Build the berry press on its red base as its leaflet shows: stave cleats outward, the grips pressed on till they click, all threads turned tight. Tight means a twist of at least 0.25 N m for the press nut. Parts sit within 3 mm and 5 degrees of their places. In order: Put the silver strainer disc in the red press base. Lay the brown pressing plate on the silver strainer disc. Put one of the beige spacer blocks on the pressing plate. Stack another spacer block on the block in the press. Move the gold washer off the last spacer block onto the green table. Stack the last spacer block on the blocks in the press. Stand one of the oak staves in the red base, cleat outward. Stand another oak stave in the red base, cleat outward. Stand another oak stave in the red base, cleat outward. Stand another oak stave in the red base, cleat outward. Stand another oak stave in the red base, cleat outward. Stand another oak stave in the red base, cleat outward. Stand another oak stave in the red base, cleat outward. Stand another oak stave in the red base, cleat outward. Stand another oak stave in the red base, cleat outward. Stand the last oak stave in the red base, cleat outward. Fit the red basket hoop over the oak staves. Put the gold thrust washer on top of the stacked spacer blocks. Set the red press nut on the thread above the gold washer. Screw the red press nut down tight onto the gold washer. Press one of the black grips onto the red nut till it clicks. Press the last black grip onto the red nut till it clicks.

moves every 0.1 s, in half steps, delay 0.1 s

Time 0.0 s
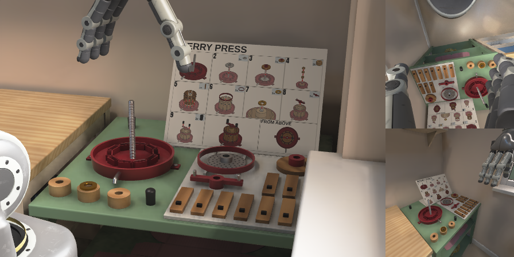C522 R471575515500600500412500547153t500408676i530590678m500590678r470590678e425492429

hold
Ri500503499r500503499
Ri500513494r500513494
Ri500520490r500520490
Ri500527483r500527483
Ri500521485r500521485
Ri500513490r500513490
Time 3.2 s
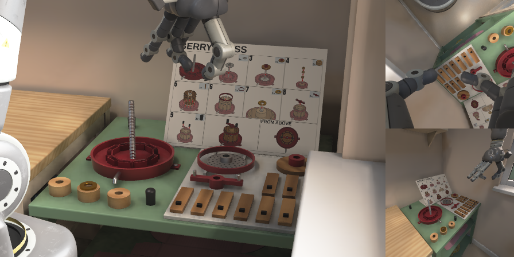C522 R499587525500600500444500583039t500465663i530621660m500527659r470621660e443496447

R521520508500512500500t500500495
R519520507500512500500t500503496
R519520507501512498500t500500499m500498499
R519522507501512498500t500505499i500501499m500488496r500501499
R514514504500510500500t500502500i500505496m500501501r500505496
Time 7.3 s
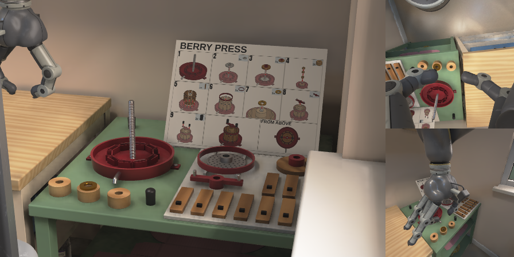C522 R410607557500600500409500541040t500467658i530625657m500531660r470625657e414511462

B514500484
B527499471
R501504505 B539499458
R504502505 B548498449
R503500502 B555497441
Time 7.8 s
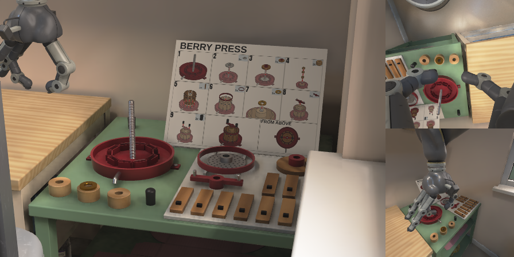C522 R422607570500600500413500549040t500467658i530625657m500531660r470625657e418511478

B560496436
B562496435
B562496437
B558497440
B551497446
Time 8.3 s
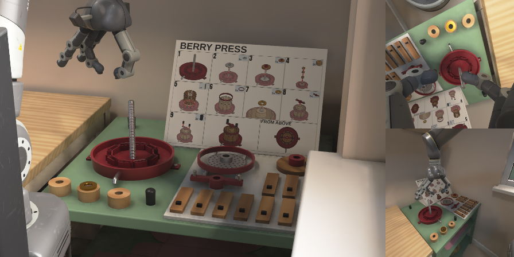C522 R459607597500600500428500569040t500467658i530625657m500531660r470625657e432511509

B542498455
B532499468
R497498498 B520499480
hold
R497498498
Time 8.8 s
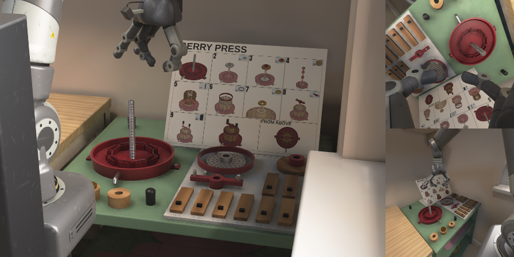C522 R480607608500600499438500578040t500467658i530625657m500531660r470625657e440511522

R497498498
hold
hold
hold
hold
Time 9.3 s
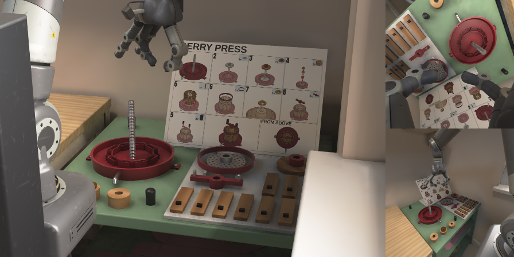C522 R479607608500600500437500578040t500467658i530625657m500531660r470625657e440511521

hold
R534520506505500496500
R566542514507500492500
R572562515507500492500
R562574514510500492500
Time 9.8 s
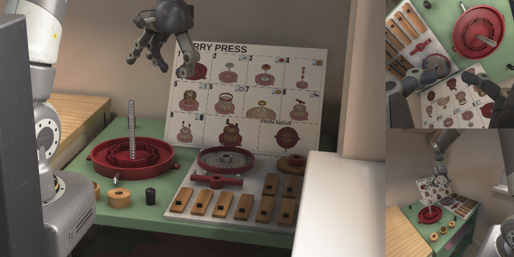C522 R490615610504600503437500578040t500467658i530625657m500531660r470625657e444513525

R554580511511500490500
R552582510511500490500
R552584510509500489500
R550584509509500489500
R549584511511500490500
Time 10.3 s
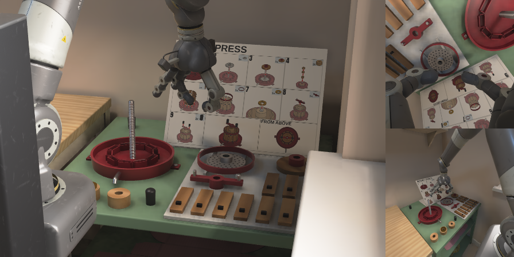C522 R505637614512599511437499578040t500467658i530625657m500531660r470625657e452519533

R550584509511498490500
R550584509511498490500
R549584508511500490500
R542580509510500492500
R531572507506500494500
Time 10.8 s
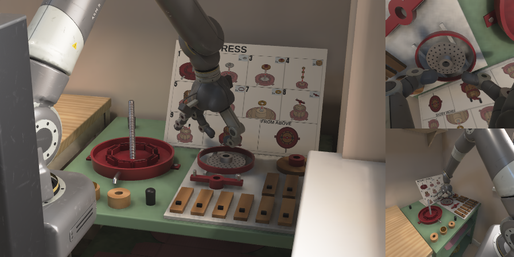C522 R518660617519596519437498578040t500467658i530625657m500531660r470625657e461529542

R517542503
R506514501
hold
R500500500501500498500
R500500500
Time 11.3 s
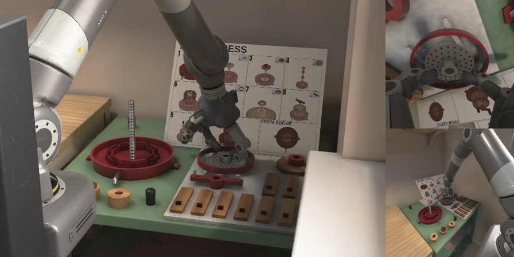C522 R520666617521596520437498578040t500467658i530625657m500531660r470625657e463532545

hold
R500502500t500505499m500496500
R500512500t500506499m500495500
R499520502m500495500
R499518502t500503500m500495500
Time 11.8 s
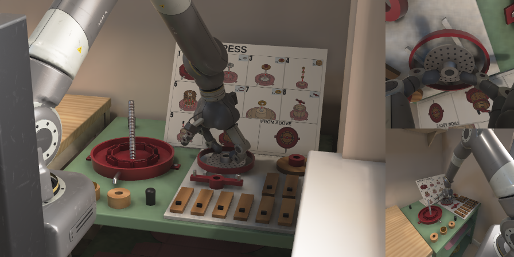C522 R520668617521596520437498578031t500472658i530625657m500526660r470625657e464533546

R501512503t500502500m500495500
Rt500497500m500499500
Rt500499499i500499501m500498499r500499501
Rt500502499i500494505m500495498r500494505
Rt500503499i500493506r500493506
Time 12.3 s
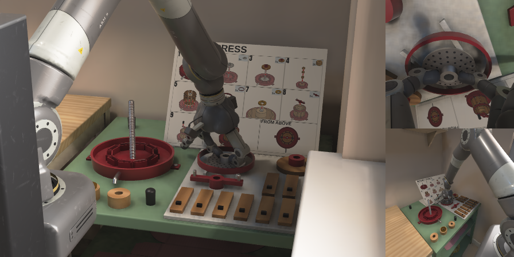C522 R520670618521596520437498578029t500471657i530623658m500523660r470623658e464534546

Rt500504499i500492506m500495498r500492506
R501498498t500504499i500492506m500495498r500492506
R501488498i500492506r500492506
R498474499i500492505r500492505
R493452500500502500500i500492505m500494498r500492505
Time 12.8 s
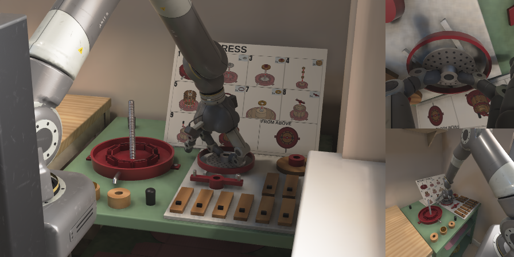C522 R520667617521596520437498578027t500472658i530610668m500523660r470610668e463533545

R486432503500504500500i500492505r500492505
R466422505500508500500i500492505r500492505
R446422508500512500500t500504498i500492504r500492504
R433426511500514500500
R426432514499514502500
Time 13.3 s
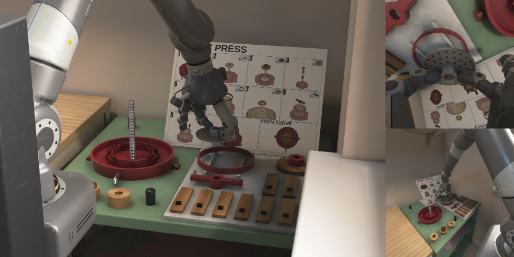C522 R509647619523595519444497583027t500473658i530598675m500523660r470598675e451522539

R422438514499514502500i500496501r500496501
R417442513498514499500
R415446514498514499500
R414450516499514502500
R412456515499512502500
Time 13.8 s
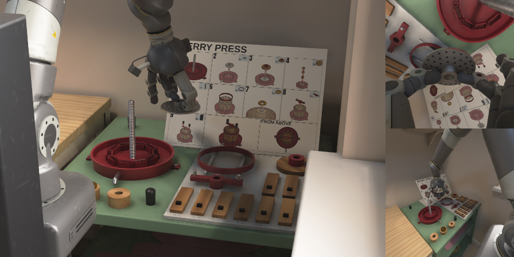C522 R487632622525595516455497589027t500473657i530594676m500523660r470594676e436515533

R409462515497512501500
R405472515498514499500
R409484515500514500500
R433508511499510502500
R461528507
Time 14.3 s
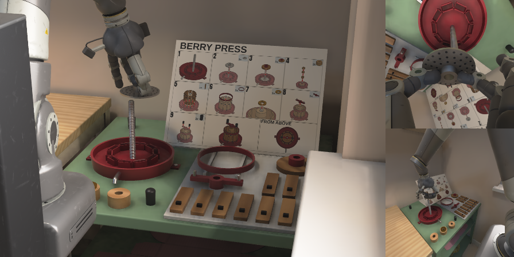C522 R463626626527596512466497594027t500473657i530594676m500523660r470594676e427514532

R484526504500502500500
hold
hold
hold
Rt500504499i500503499r500503499
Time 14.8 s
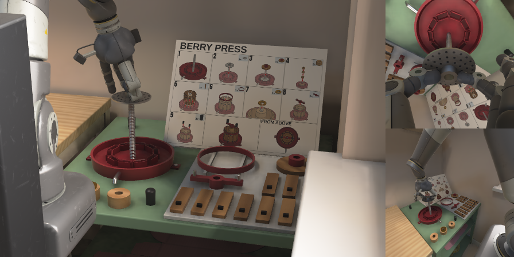C522 R461629626527596512467497594027t500473657i530594676m500523660r470594676e426515534

Ri500505498r500505498
hold
Ri500505498r500505498
Ri500505498r500505498
Ri500505498r500505498
Ri500505497r500505497
Ri500505497r500505497
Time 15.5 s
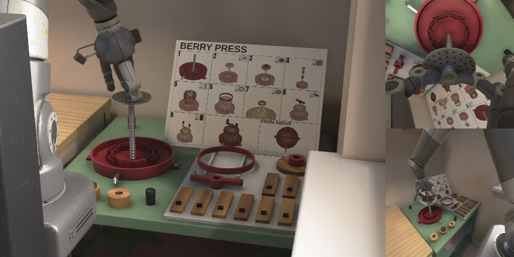C522 R461629626527596512467497594027t500473658i530604672m500523660r470604672e426515534

hold
hold
R498508499i500515489r500515489
R498518499499500497500
R498530499500500496500i500514489r500514489
R500540500502500497500i500508493r500508493
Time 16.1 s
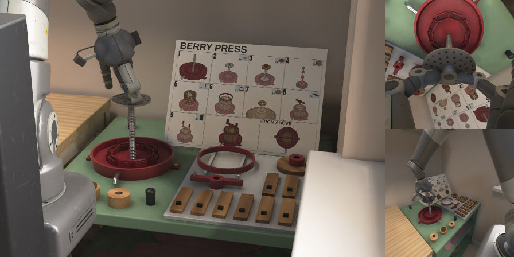C522 R461632626528595512467498594027t500473658i530620661m500523660r470620661e426516535

R500558500502500492500
R500576500505500487500
R498584499507500485500
R498584499507500485500
R500584500504500489500
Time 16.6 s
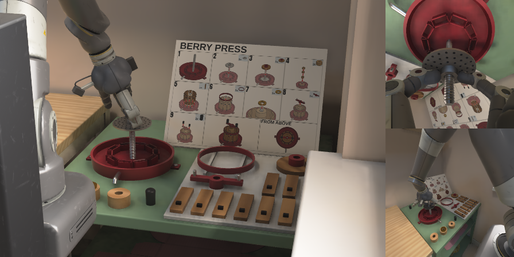C522 R461651626537592515467498594027t500473658i530626655m500523660r470626655e419522546

R498582499502500492500
R500562500
R500540500
R501518498
hold
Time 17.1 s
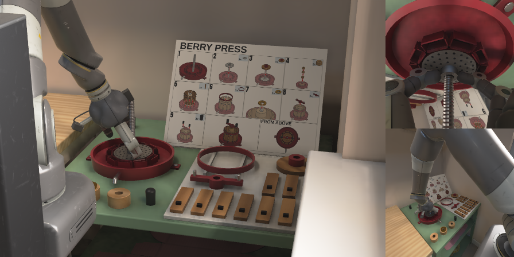C522 R461668627542589516467498595027t500473658i530626655m500523660r470626655e414530555

hold
Rt500503499m500495498
R500498500t500501500m500498500
Rt500499500m500501500
R500494500t500498500m500502500
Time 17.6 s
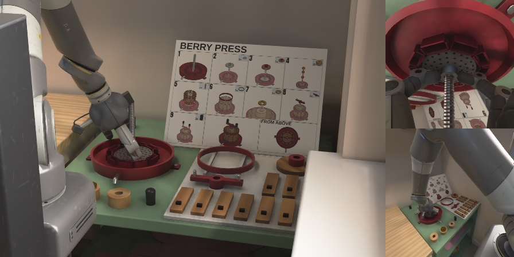C522 R461668626542589517467498594028t500472658i530626655m500523660r470626655e414530555

R500474500t500496499m500503499
R500448500t500492500m500509500
R500420500t500491501i500499501m500510501r500499501
R500400500t500494502
R500392500m500504501
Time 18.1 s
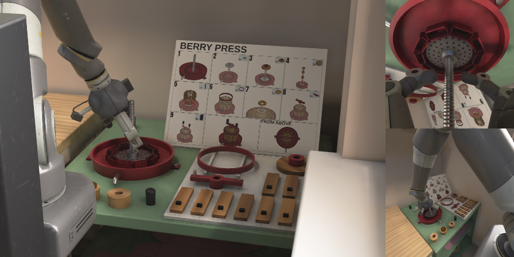C522 R461654627542589517467497594045t500464658i530626656m500533661r470626656e417521545

R505394499
R525408497500498500500
R548426494500496500500
R579462489500494500500
R599496487502492501500
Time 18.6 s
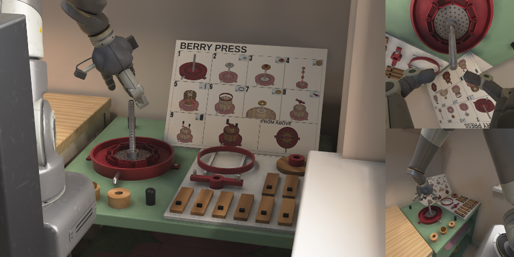C522 R468630625541589519464497593049t500462660i530625656m500535661r470625656e423514532

R607516485502490501500
R607522485502490501500
R605526484502490501500
R604530483503490499500
R603530485504490500500
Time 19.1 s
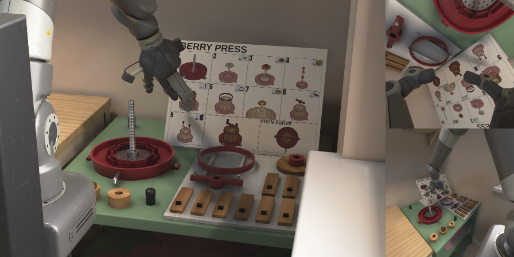C522 R498635622538590523456496590049t500462660i530625656m500535661r470625656e436516534

R602532486503490502500
R604534486503490502500
R603538485504490500500
R601538484503490499500
R600538485503490499500
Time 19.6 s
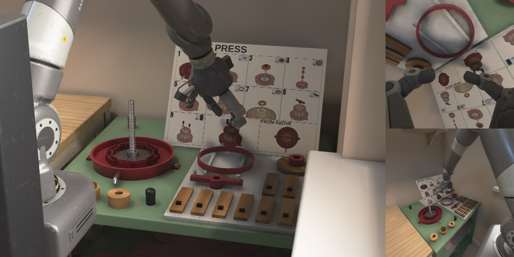C522 R526645618535589529448493585049t500462660i530625656m500535661r470625656e457523536

R600538485503488502500
R600540485503488502500
R600540485504490500500
R594542487504490500500
R582548488503492502500
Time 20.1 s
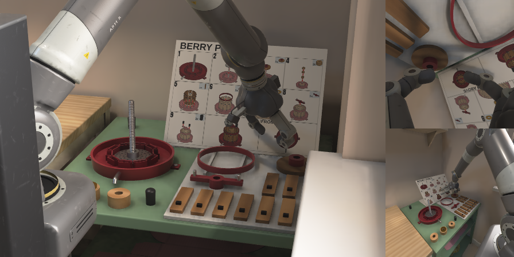C522 R553656614530589533439491579049t500462660i530625656m500535661r470625656e482536531

R562550490502494501500
R532532498
R507510500
hold
hold
